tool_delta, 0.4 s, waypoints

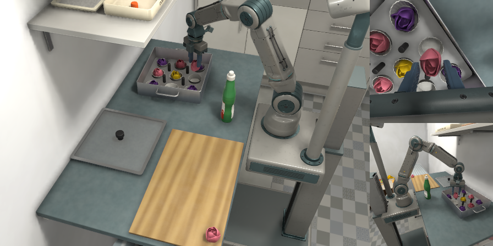R 44 1017 1433, 0 100 0, 70 0 -72, 41. Base. Camera 2118, 0 70 71, 100 0 0

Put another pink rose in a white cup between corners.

R500500527500500500499
